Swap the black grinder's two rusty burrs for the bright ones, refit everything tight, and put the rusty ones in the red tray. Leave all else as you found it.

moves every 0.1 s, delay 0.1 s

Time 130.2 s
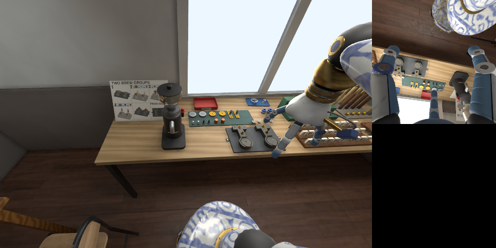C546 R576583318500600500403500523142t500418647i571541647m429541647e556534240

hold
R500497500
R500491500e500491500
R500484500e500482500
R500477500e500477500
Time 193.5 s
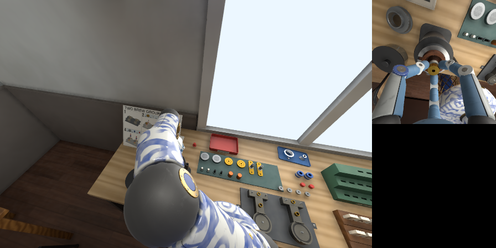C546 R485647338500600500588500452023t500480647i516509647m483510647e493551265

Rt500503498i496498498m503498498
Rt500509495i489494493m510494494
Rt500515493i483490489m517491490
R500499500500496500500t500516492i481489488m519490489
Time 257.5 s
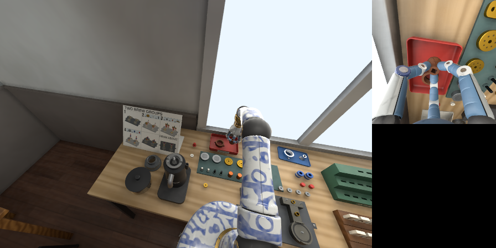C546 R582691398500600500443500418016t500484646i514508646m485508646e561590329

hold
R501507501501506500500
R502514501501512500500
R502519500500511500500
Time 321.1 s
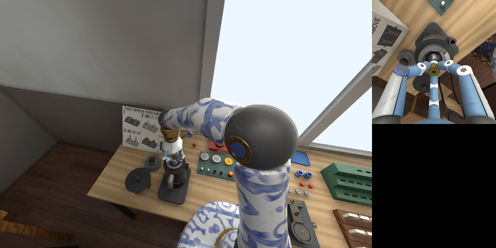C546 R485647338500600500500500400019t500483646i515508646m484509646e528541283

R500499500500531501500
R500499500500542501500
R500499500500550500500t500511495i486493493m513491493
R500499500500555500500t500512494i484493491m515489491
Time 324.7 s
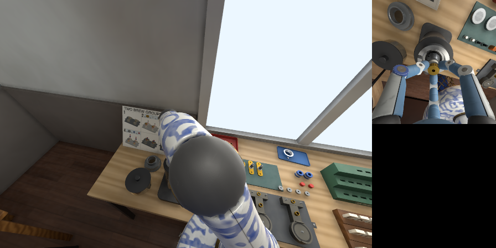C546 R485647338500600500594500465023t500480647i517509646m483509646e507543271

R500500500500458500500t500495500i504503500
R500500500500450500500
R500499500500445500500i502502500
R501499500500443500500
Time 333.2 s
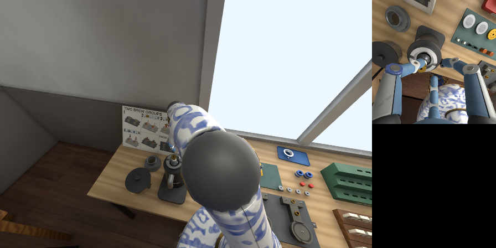C546 R495642343500600500595500468048t500467647i527515647m473516647e511542271

R544516524500472500500
R545517524500469500500i504503500
R544518524500468500500
R544519524500466500500
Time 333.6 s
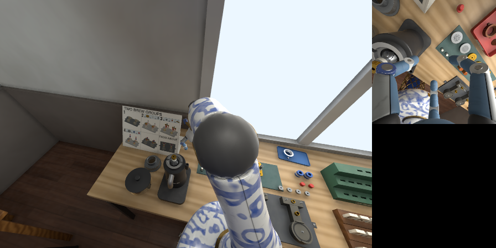C546 R513649353500600500600500510071t500457647i537521647m462521647e516544282

R544519524500464499500
R544519524501463499500
R543520524501463500500
R544520524500463500500
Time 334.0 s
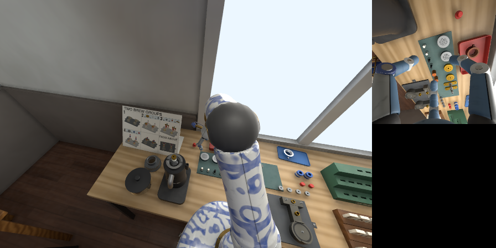C546 R532657364500600500581500559071t500457647i538522647m462522647e522548295

R544520524500462500500
R543521524500462500500
R543521524500462500500
R543521524501463500500e528522525
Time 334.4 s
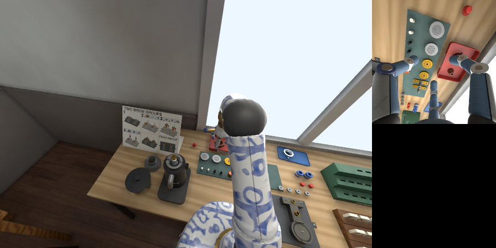C546 R551666374500600499538501593071t500457647i538522647m462522647e534556308

R544521523501464500500
R543522523500465500500
R543522524500467500500
R543522524501469500500
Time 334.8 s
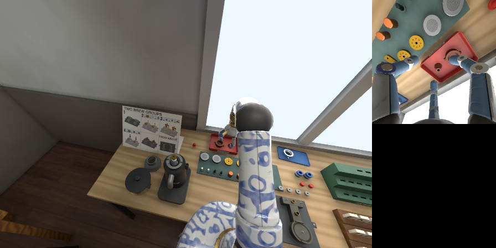C546 R569676384500600499486501599071t500457647i538522647m462522647e547567319

R542521523501470500500
R541521523501473499500
R538520521501478499500
R529515516501484500500
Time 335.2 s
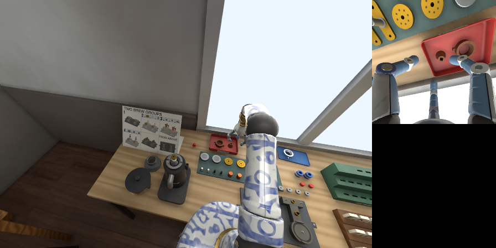C546 R587685394500600499447500585071t500457647i538522647m462522647e562582326

R519510511501490500500
R509505506501495499500
hold
hold
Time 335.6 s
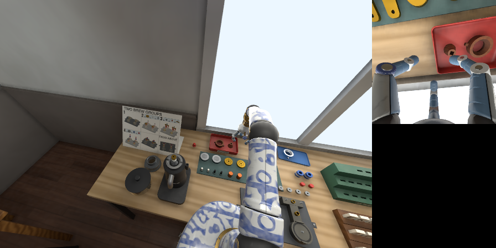C546 R594689398500600500436500577071t500457647i538522647m462522647e568594328

hold
B500498500
B500492500
B501483500
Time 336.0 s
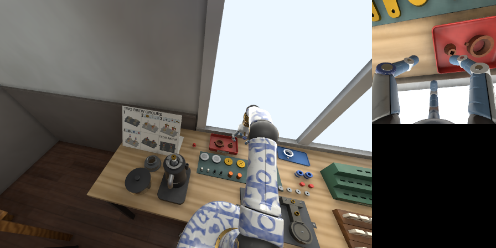C546 R595689398500600501437500577071t500457647i538522647m462522647e568593328

B501473500
B501465500
B501457500
B502451501
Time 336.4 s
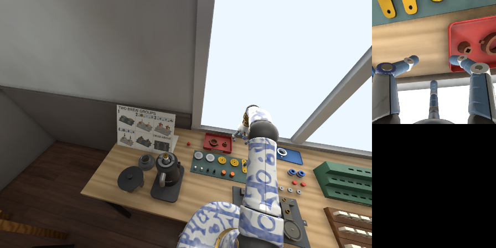C546 R594689398500600501437500577071t500457647i538522647m462522647e566593329

R501500500 B502446501
B502442500
B502440500
B502439500
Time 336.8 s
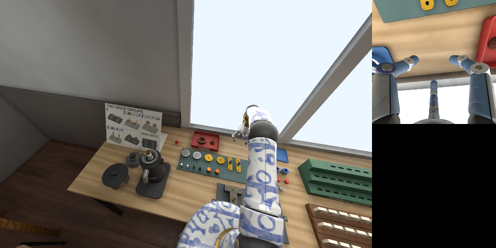C546 R594689399500600501437500577071t500457647i538522647m462522647e565593329

B502439500
B502441501
B502445501
B501450500
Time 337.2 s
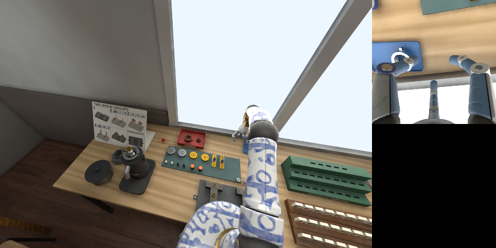C546 R594689399500600501437500577071t500457647i538522647m462522647e565593329

B501455500
B501462500
B501470500
B501479500
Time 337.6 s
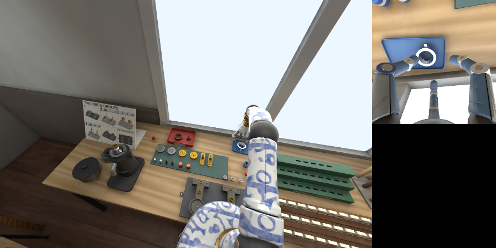C546 R594689399500600501437500577071t500457647i538522647m462522647e566593329

B500489500
hold
hold
hold
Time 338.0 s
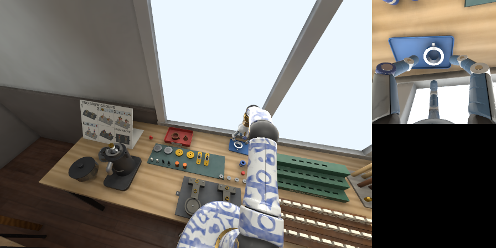C546 R594689399500600501437500577071t500457647i538522647m462522647e568593328

hold
hold
hold
R501507499500499500500
R502514498
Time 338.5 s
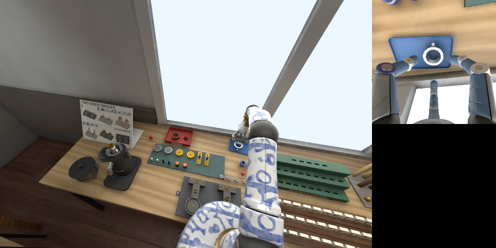C546 R594689399500600501437500577071t500457647i538522647m462522647e568593328

R502517498
R501517499
R500519500
R500519500
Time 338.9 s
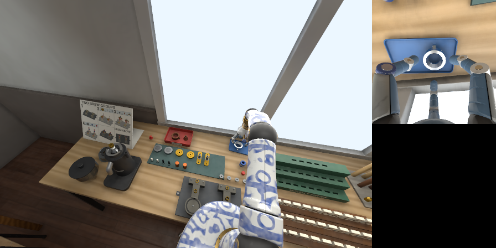C546 R595696398500600500436500577071t500457647i538522647m462522647e569597329

R500517500
R500514500500500500500
R500509500
R500503500
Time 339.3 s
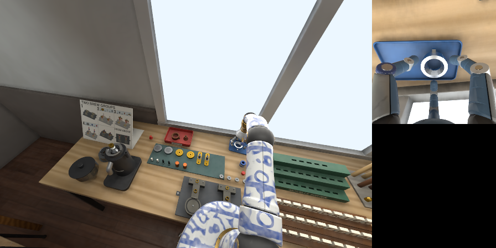C546 R595703398500600500436500577071t500457647i538522647m462522647e570603330

hold
hold
Rt500503500i498499500m503499500
Rt500505500i496497500m504498500
Rt500505500m504498500
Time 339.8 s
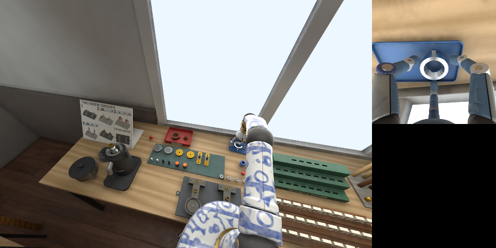C546 R595704398500600500436500577069t500458647i537521647m463521647e570603330

Rt500505500i496497500m504497500
Rt500505500i496498500m504497500
Rt500505500i495498500m504497500
Rt500502500i495498500m501499500
Rt500503499i495497499m505497499
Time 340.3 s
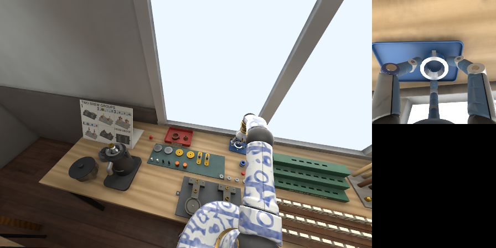C546 R595704398500600500436500577058t500464647i532518647m467519647e570603330

Rt500510497i488493496m514493496
Rt500516495i481488492m522488492
Rt500517494i479488491m522488491
hold
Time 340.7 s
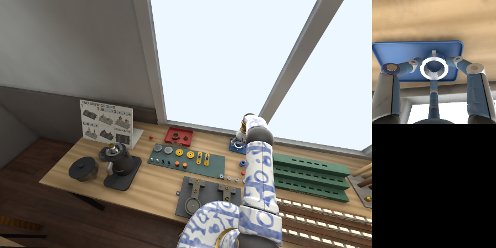C546 R595704398500600500436500577055t500465646i531517646m469518647e570603330

Rt500516495i479489492m521488492
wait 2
R500491500
R498481499500501500500
R488470494500505500500
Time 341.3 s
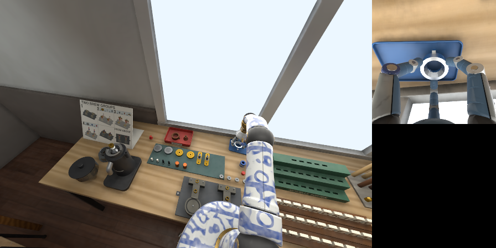C546 R595702398500600500436500577054t500466646i531517646m469518646e569602330

R478464488500508501500
R469462483500511500500
R464464480500513500500
R459466478499515500500
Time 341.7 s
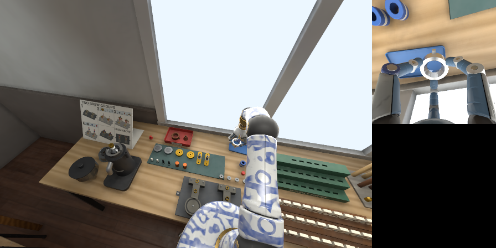C546 R585688392500600501447500585054t500466646i531517646m469518646e564585327

R458468477499515501500
R458470477499516501500
R458472477499517500500
R457472477500518500500
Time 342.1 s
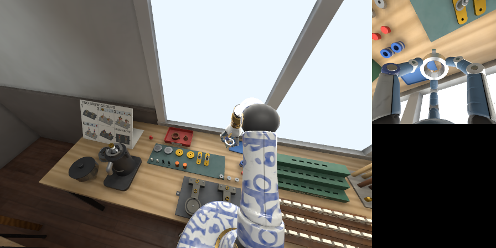C546 R567675383500600500467500595054t500466646i531517646m469518646e552567319

R456473476500518501500
R457473476499519501500
R457474477499519500500
R456475477499519500500
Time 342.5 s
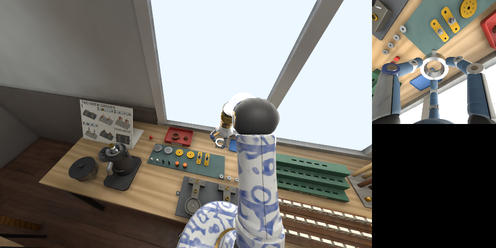C546 R549664373500600500494499600054t500466646i531517646m469518646e540555308

R456475476500519500500
R456475476500519501500
R456475476499518501500e481486471
R456476476499518500500e483488472
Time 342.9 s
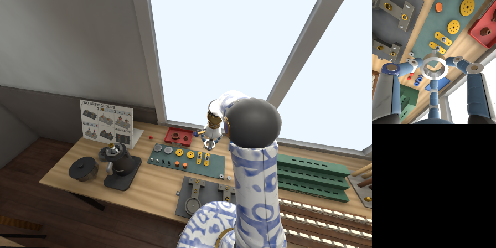C546 R530654363500600501522499598054t500466646i531517646m469518646e531546296

R455477476500517500500
R456476477500517501500
R457477476499516501500
R456477477499516500500
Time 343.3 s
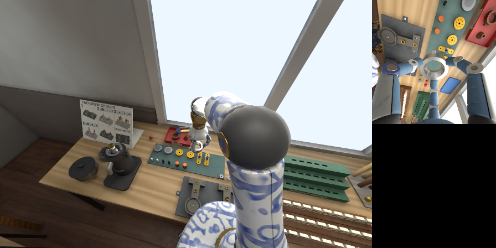C546 R511644352500600500546500589054t500466646i531517646m469518646e526541284

R455477476500515500500
R457478477500513500500
R460480478500511501500i479490492m520487492
R469484483500508501500
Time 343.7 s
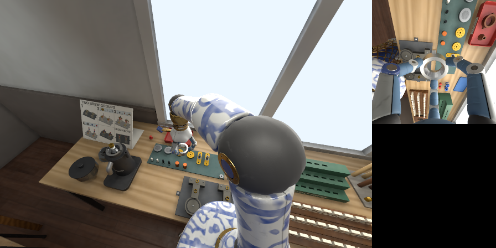C546 R493634342500600500563500578054t500466646i531517646m469518646e524538275

R478488488500505501500
R489494494499503500500
hold
hold
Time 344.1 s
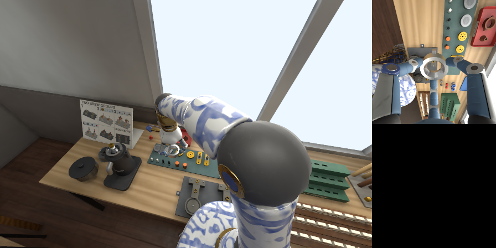C546 R485631338500600500569500573054t500466646i530518646m469517646e523538272

hold
hold
B500503500
B500508500
B500514500
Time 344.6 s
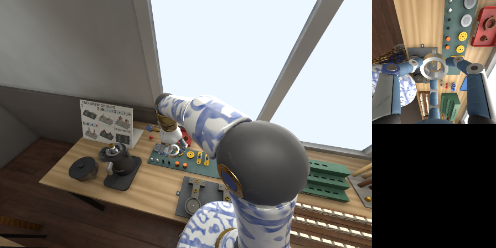C546 R485631338500600500568500573054t500466646i530518646m469517646e522538272

B499520500
B499525500
B499530499
B499534499
